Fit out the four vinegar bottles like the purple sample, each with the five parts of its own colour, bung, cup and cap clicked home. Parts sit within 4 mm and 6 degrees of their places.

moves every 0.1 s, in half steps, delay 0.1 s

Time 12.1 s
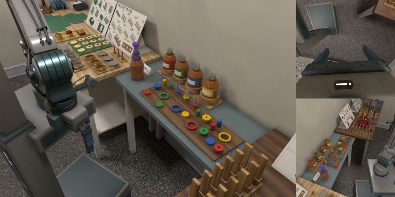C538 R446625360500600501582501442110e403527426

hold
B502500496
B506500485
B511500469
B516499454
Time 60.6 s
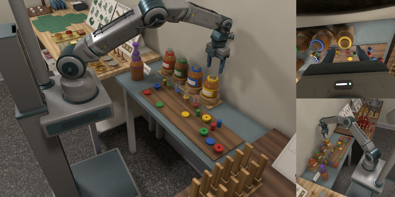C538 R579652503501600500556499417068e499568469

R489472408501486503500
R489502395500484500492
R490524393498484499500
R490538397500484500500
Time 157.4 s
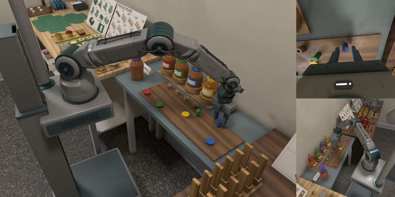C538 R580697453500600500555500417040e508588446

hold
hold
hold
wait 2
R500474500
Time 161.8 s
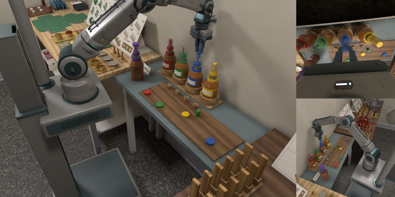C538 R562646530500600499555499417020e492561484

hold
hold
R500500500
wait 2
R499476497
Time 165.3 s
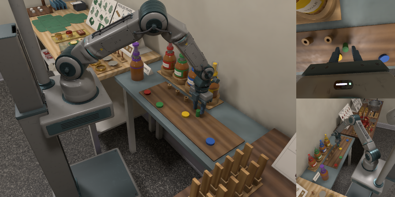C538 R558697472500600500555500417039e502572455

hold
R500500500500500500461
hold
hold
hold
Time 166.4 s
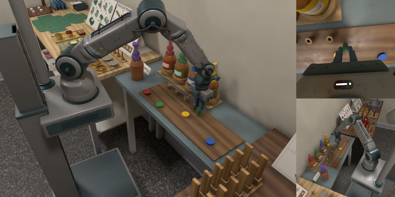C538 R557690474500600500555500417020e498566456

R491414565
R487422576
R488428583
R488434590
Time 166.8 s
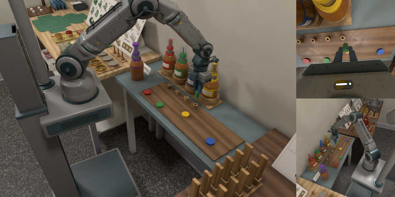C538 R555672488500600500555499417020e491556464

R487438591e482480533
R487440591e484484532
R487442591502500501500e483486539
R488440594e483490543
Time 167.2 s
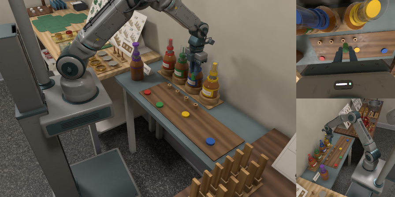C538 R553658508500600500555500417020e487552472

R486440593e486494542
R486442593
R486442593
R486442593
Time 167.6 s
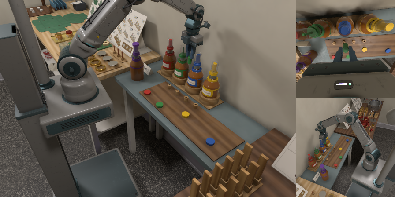C538 R550645528500600500555500417020e484551481

R487442591
R488448590
R489468582
R490490566
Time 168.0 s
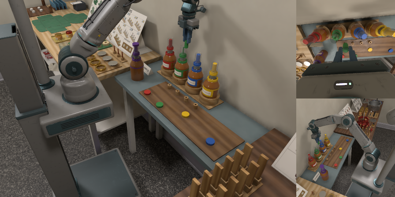C538 R547633550500600500555500417020e483554492

R494514539
R498526517
R501522503
hold
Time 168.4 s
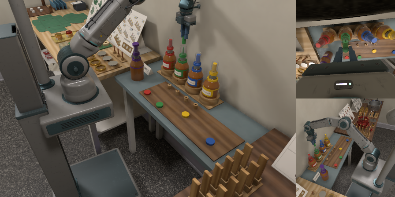C538 R546637555500600500555500417020e484557495

hold
hold
hold
R500512500
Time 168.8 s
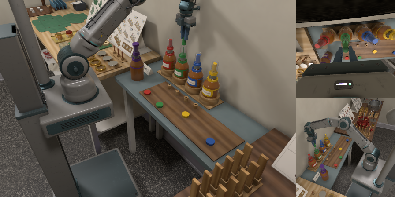C538 R546637555500600500555500417020e484557495

R500524500
R500530500
R500528500
R500526500
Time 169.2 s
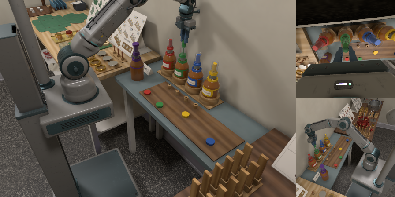C538 R546643555500600500555500417020e485559496

R500524500
R500516500
R500506500500500500510
hold
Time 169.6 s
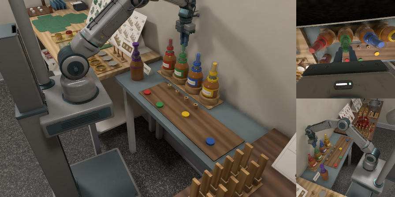C538 R546646555500600500555500417030e486560496

hold
hold
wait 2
R498478495
R498460486
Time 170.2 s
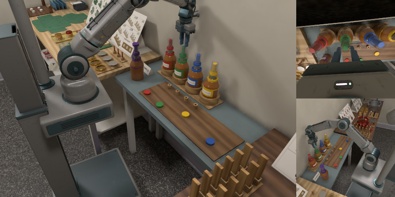C538 R546645555500600500555500417030e486559496

R498466459
R497488432500500500528
R498514412e492468443
R495534404
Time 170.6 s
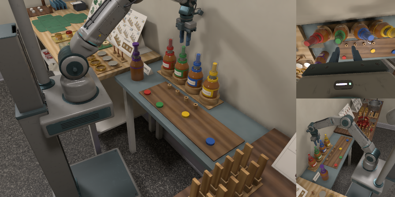C538 R545643539500600500555500417058e483552487

R496546403
R495550404
R495550404
R496550403
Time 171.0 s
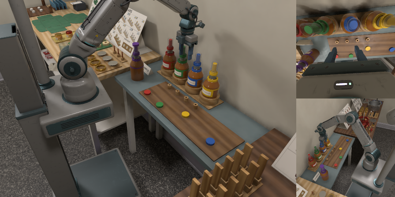C538 R544653518500600500555500417058e482549477

R496550403
R495552404
R496554407
R495558409
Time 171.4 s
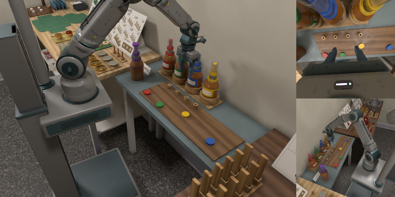C538 R543663500500600500556500417058e483548467

R496562411
R496566416
R496574422
R497580429e533538465
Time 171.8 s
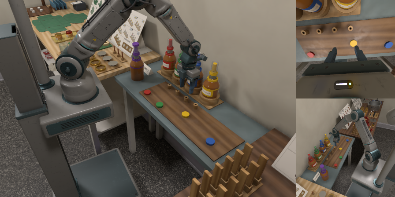C538 R542678482500600500555500417058e488553460

R498586445e538546472
R500588460
R499570479
R499548493
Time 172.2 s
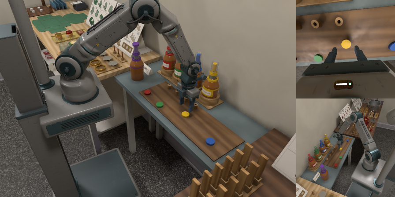C538 R542697473500600500555501417058e496563455

R501522498
R500508500
hold
hold
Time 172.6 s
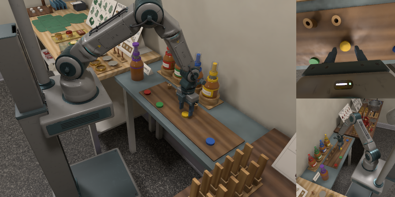C538 R542699473500600500555500417058e498565456

hold
R501512503
R501526503
R501530503
R500524500
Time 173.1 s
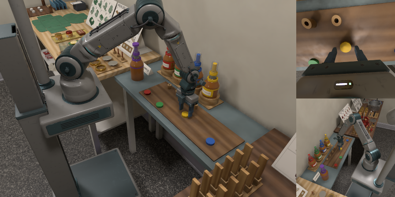C538 R542703473500600500555500417058e500568457

R498512499
hold
R500500500
R500500500500500500460
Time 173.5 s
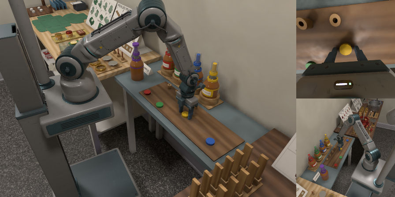C538 R542705473500600500555500417058e501569457

R500500500500500500460
R500500500500500500460
R500500500500500500490
R500500500500500500490
R500500500500500500490
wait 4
R500476500
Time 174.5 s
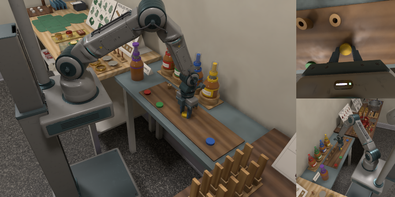C538 R542705473500600500555500417038e501570457

R501448503
R505422507
R514408511
R523402518
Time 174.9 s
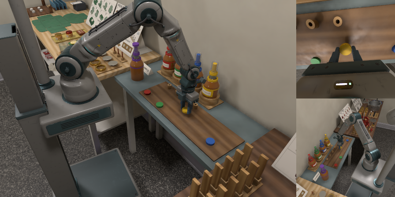C538 R543692474500600500555500417038e494560456

R526402524
R534406530
R539410534
R543414539
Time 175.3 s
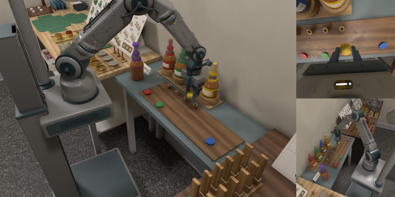C538 R549672480500600500555500417038e488553458

R546416542
R551420545e504504515
R553424546e512512517
R554428549
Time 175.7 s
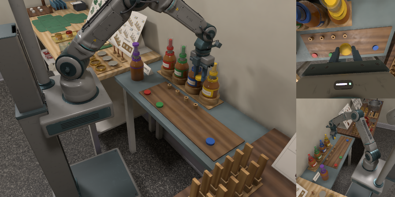C538 R560653489500600500555500417038e488553461

R556430549
R558438550
R557452548
R547486541
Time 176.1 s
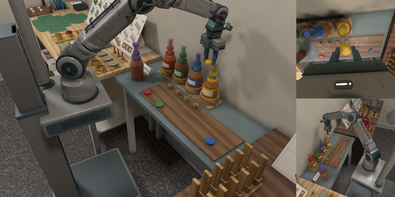C538 R574638501500600500555500417038e494560469

R534516530
R520534514
R509536504
R502524501
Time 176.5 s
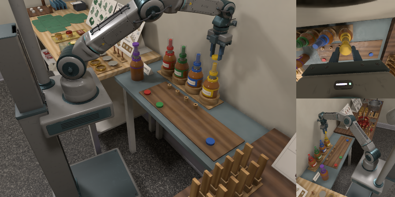C538 R579642505500600500555500417038e499567473

hold
hold
hold
hold
R498502499508500488500
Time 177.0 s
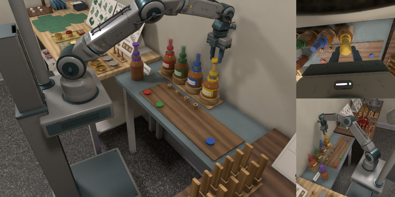C538 R579644505500600500555500417038e499567473

R498504499512500479500
R496502498510500485500
R500506500
R505508503
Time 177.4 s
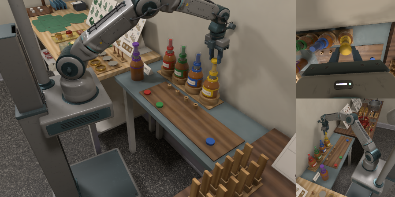C538 R578645505510599506555500417038e495561469

R505504503
R502502501497500505500
R500504500493500510500
R500506500492500512500
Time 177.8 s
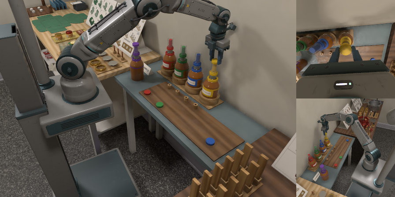C538 R579646505506600504555500417038e497564470

R498504499492500512500
R498502499494500508500
hold
hold
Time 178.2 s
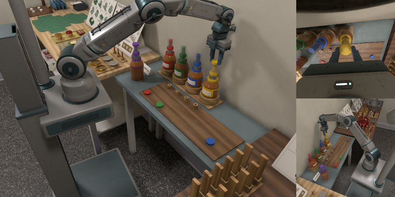C538 R579647505500600500555500417038e499568473

hold
R500508500
R500518500
R500518500
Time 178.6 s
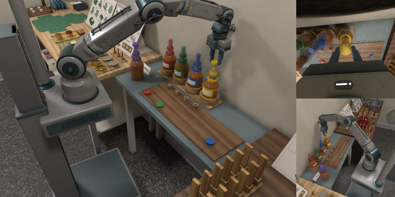C538 R579648505500600500555500417038e499568473

R500516500
R500518500
R500516500
R500510500
R500504500
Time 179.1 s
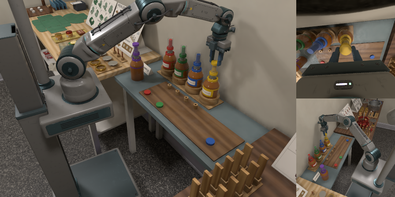C538 R579648505501600500555499417038e499568473

R500498500
R500494500
R498492499
hold
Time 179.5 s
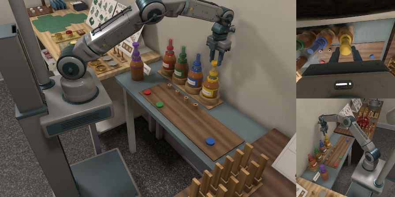C538 R579648505500600500556500417038e499568473

hold
R500492500
hold
hold
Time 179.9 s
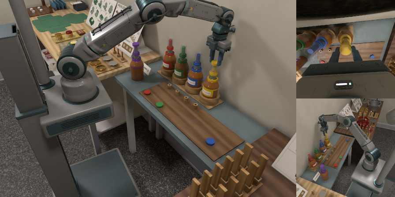C538 R579648505500600500555500417038e499568473

R498498499
hold
hold
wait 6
R500500500500500500514
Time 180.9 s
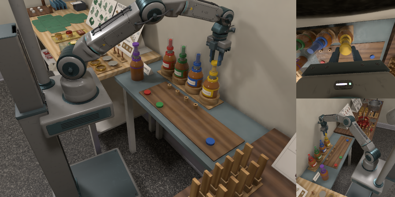C538 R579648505500600500556500417038e499568473

hold
hold
hold
R499488497
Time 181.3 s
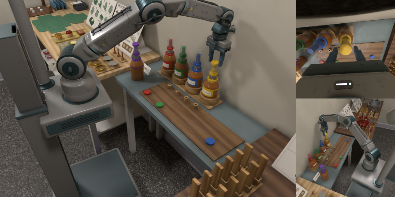C538 R579648505500600500556500417052e499568473

R498462495
R496450480
R490462457
R486488433500500500506
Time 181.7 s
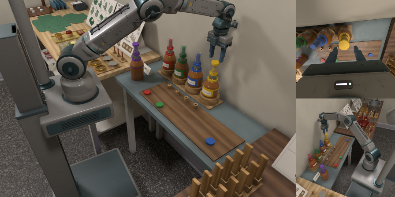C538 R577640499500600500556500417052e497564470

R484516414
R483538407
R483550407
R484554410
